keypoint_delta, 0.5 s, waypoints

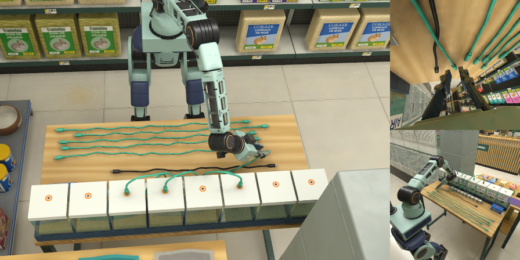R 337 1433 894, 63 71 33, -47 0 88, 24. Camera 2280, 5 82 56, 100 -6 0

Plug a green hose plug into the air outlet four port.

R514525508500502499500502499
